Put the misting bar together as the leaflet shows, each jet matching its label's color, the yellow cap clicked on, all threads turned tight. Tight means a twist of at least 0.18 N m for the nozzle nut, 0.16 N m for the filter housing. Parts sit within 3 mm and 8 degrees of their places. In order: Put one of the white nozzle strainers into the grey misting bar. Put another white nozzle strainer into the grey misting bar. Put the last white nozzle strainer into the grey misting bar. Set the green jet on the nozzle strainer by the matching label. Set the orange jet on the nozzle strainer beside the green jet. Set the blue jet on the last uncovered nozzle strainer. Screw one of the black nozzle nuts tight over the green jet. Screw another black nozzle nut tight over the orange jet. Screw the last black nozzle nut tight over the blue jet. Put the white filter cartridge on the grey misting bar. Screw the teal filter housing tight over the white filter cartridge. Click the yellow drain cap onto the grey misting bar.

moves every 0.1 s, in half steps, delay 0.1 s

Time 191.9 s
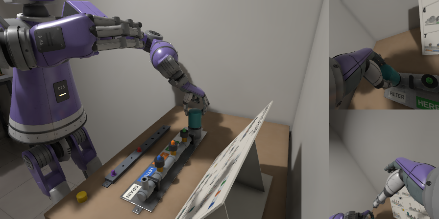C525 R472511354549524584586470458096t515488623i521606624m504606625r487607622e367550313 L524597448500600501400500509049t516487624i524422625m506423625r490457556e475529521

L497504500498592501500
L497504500498580501500
L498504501498572501500
L498504501500568500500
L498504501500566500500e509494492
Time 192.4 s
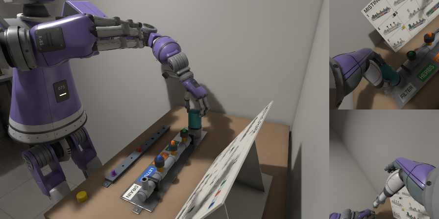C525 R473511353549524584586470458096t515488623i521606624m504606625r487607622e366550313 L524597447500600500436500577049t516486624i524422625m506422625r490457556e471524525

L498504501500566500500
L500504503500570500500
L498504501500578503500
L498502501500584503500t499486498i499509499
L498504501500594500500
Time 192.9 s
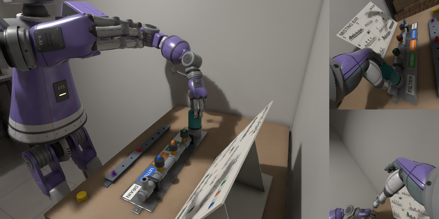C525 R472511353549524584586470458096t515488623i521606624m504606625r487607622e366550313 L524597447500600500496500600049t516486624i524421625m506422625r490457556e477527519

L498504501500604500500
L500502500501608502500e554522415
L501502502501608502500
L501502502500608500500
L501502502500600500500
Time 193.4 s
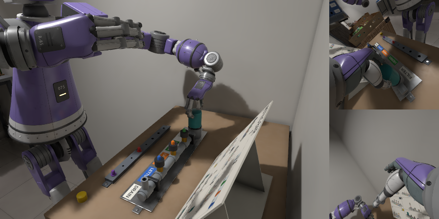C525 R473511353549524584586470458096t515488623i521606624m504606625r487607622e367550313 L524597447500600499580500561049t515486624i523422625m506422625r490457556e489533498

L501502502503586500500e527496429
L500502500503558500500t500490499i499507499m501506499
L500502500503506500500t500497500i500502500m500502500
L501502502502462499500t500501500i500499500m500499500
L501502502500426500500t500501500i500498500m499498500
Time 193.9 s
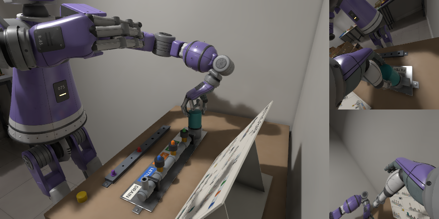C525 R473511353549524584586470458096t515488623i521606624m504606625r487607622e367550313 L524597447500600500598500521051t515487624i524421625m506422625r490457556e492532491

L501502502500404500500t501502500i500498500m500498500
L500500500500396500500t501502500i500498500m500498500e461488588
L500498500500394500500t500505500i500495500m500495500r500501502
L500498500498392501500t500504500i500495500m500495500r500501505
L500498500497394500500r500501506
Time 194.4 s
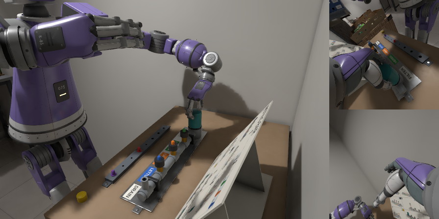C525 R473511354549524584586470458096t515488623i521606624m504606625r487607622e367550313 L524598448500600501546499589060t515491624i524416625m506416625r490458557e482530512

L500498500497402500500i500499500r500501505
L499498498499410498500r500501505
L499500498499420498500m501500500r500501504
L499498498497430500500r500501503
L497498500498432501500
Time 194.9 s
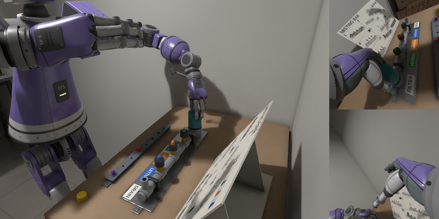C525 R473511354549524584586470458096t515488623i521606624m504606625r487607622e367550313 L524598448500600501465499594064t515493624i524414625m506414625r490459565e472524524

L499500498498434501500
L500500500499434498500
L500500500500434500500
L502500499500424500500
L504500499500410500500
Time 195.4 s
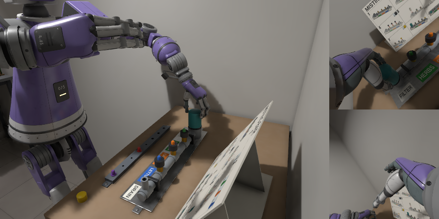C525 R473511354549524584586470458096t515488623i521606624m504606625r487607622e367550313 L524597448499600500417499556064t515493624i524414625m507414625r490460566e472525524

L504498499500400497500t500494500i500506500m500505500
L502500499500398497500
L500500500502402499500i500505500m500505500
L500500500501422502500t500495500i500505500m500505500
L500500500501448502500t500501500i500505500m500505500
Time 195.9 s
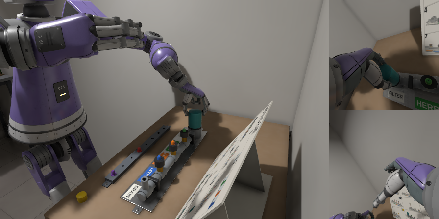C525 R473511353549524584586470458096t515488623i521606624m504606625r487607622e367550313 L524597447500600499404500472053t515488624i524420625m507419625r490460566e480536512

L500500500503476500500i500501500m500505500
L498502501503492500500t501495500i499501500m500502500
Lt501488499i499503500m499503499r500500498
Lt501483498i499506499m499505498r500500497
L500502500500512500500t501485498m499506498
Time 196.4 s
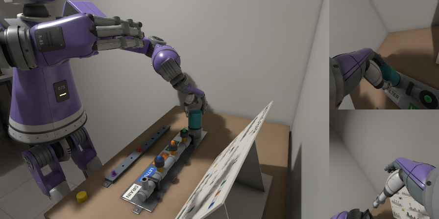C525 R473511353549524584586470458096t515488623i521606624m504606625r487607622e367550313 L524597447500600500410500456050t515487624i524421625m506421625r490460565e482538509

L501502502500532500500t500485498i499509499m500508498r500500497
L501500502498558501500r500500497
L501502502498582501500i500508499
L498502501500600500500r500500497
L498502501500606500500
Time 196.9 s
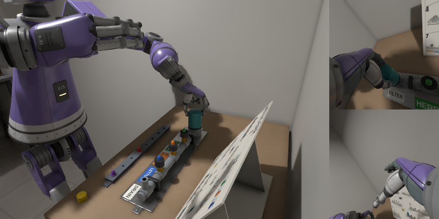C525 R472511354549524584586470458096t515488623i521606624m504606625r487607622e367550313 L524597447500600500400500503049t515486624i524422625m506422625r490460560e475530520

L498502501500600500500r500499497
L498502501498586501500
L500502503498572501500
L500502503498570501500m500508499r500499499
L501502502500568500500
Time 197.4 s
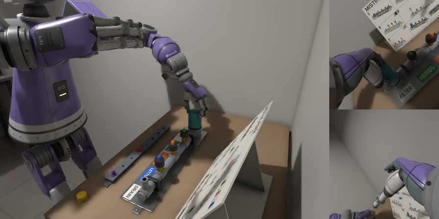C525 R473511353549524584586470458096t515488623i521606624m504606625r487607622e367550313 L524597447500600501434499575049t515486624i524422625m506421625r490459557e471525525

L501502502500566500500
L501502502500570500500t500485498r499499499
L501502502500582500500
L501502502498592501500
L501502502498596501500e546526442
